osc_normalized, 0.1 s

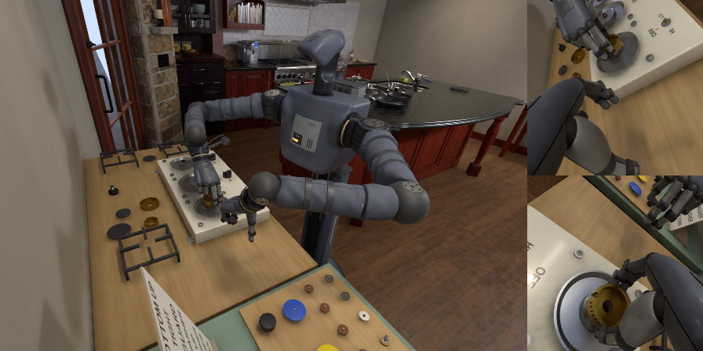R 471 -92 94, 0 0 -100, 22 98 0, 50, tips 15 12 124, 24 78 125, 6 77 126, -10 42 56, -22 41 51. L 514 123 127, 0 0 -100, 5 100 0, 80, tips 15 1 124, 24 -94 125, 6 -94 125, -10 -40 66, -21 -39 60. Base. Camera 885 586 645, -60 -62 -50, -74 67 5

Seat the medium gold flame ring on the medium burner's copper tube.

[0.000, 0.000, -0.023, 0.000, 0.000, 0.000, 0.26, 0.000, 0.000, 0.000, 0.000, 0.000, 0.000, 0.000, 0.000, 0.000, 0.000, 0.000, 0.000, 0.000, 0.000, 0.000, 0.000, 0.000, 0.000, 0.000, 0.000, 0.000, -0.68, 0.000, 0.000, 0.000, 0.000, 0.000, 0.000, 0.000, 0.000, 0.000, 0.000, 0.000, 0.000, 0.000, 0.000, 0.000, 0.000, 0.000, 0.000]
